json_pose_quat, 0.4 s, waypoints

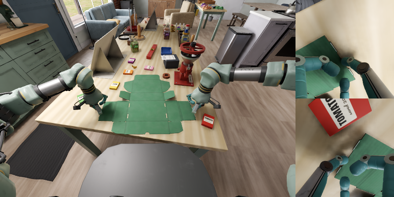R 490 -271 794, 0 2 -100, -1 100 2, 9, tips 0 0 146, 17 10 108, -16 10 108. L 485 275 794, 0 -1 -100, -1 100 -1, 10, tips 0 0 146, 17 -9 109, -16 -10 108. Base. Head 0 47. Camera 105 0 1296, 68 0 -73, 0 -100 0
{"right": {"position": [0.490, -0.271, 0.794], "rotation": [0.001, -0.003, 1.000, 0.009], "gripper": 0.009, "thumb": [0.000, 0.000, 0.146], "index": [0.017, 0.010, 0.108], "middle": [-0.016, 0.010, 0.108]}, "left": {"position": [0.485, 0.275, 0.794], "rotation": [0.001, -0.005, 1.000, -0.004], "gripper": 0.010, "thumb": [0.000, 0.000, 0.146], "index": [0.017, -0.009, 0.109], "middle": [-0.016, -0.010, 0.108]}, "base": [0.000, 0.000, 0.000], "head": [-0.002, 0.819]}

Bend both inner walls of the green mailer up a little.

{"right": {"position": [0.489, -0.263, 0.796], "rotation": [-0.002, -0.002, 0.987, 0.163], "gripper": 0.010, "thumb": [0.000, 0.000, 0.147]}, "left": {"position": [0.485, 0.268, 0.796], "rotation": [0.000, -0.006, 0.987, -0.159], "gripper": 0.011, "thumb": [0.000, 0.001, 0.147], "middle": [-0.017, -0.010, 0.109]}, "base": [0.000, 0.001, 0.000], "head": [0.003, 0.819]}
